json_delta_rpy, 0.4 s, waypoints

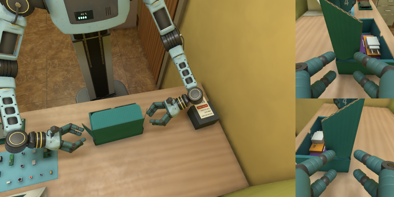R 468 -201 122, 10 89 -45, 99 -9 6, 28, tips 19 -22 131, 19 22 131, -19 22 131, -19 -22 131. L 496 120 121, -5 -89 -45, -99 9 -5, 28, tips 18 22 131, 19 -22 131, -19 -22 131, -19 23 131. Base. Camera 791 -126 915, -43 29 -86, 40 91 11

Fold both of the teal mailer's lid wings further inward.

{"right": {"position": {"x": 5.4, "y": 14.9, "z": -1.4}, "rotation": {"roll": 0.3, "pitch": 3.6, "yaw": -1.7}, "grip": 0.26, "thumb": {"thumb_x": -0.1, "thumb_y": -0.9, "thumb_z": 0.3}, "index": {"index_x": 0.0, "index_y": 0.4, "index_z": 0.1}, "middle": {"middle_x": 0.0, "middle_y": 0.4, "middle_z": 0.2}, "ring": {"ring_x": 0.0, "ring_y": -0.4, "ring_z": 0.1}}, "left": {"position": {"x": 11.9, "y": -17.3, "z": -1.6}, "rotation": {"roll": 0.2, "pitch": 3.6, "yaw": -1.6}, "grip": 0.26, "thumb": {"thumb_x": 0.1, "thumb_y": 1.0, "thumb_z": 0.0}, "index": {"index_x": 0.0, "index_y": -0.4, "index_z": 0.1}, "middle": {"middle_x": 0.0, "middle_y": -0.4, "middle_z": 0.1}, "ring": {"ring_x": 0.0, "ring_y": -0.4, "ring_z": 0.1}}, "base": {"forward": 0.1, "left": 0.1, "turn_left": 0.0}}
